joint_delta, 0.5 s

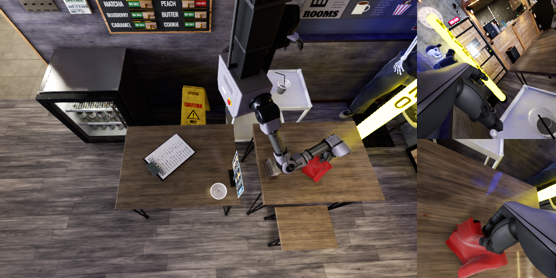R joints 11 40 99 51 -98 -37, 430 -471 866, -29 -29 -91, 64 66 -40, 0, tips 15 34 124, 21 49 125, 5 49 126, -11 48 122, -28 48 110. L joints 30 36 109 71 -80 -21, 579 301 1084, 26 -26 -93, -66 66 -37, 94, tips 15 8 124, 25 -101 125, 5 -102 126, -16 -101 122, -39 -98 105. Torso joints 450. Base. Camera -472 -681 2200, 17 41 -90, 93 -36 2

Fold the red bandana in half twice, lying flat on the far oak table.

R574349393354511431500t503529488i499483492m500491495r500499499l500500500 L499501500501501500499t500499500i500500500m500500499r500500500l500499499 B500500500
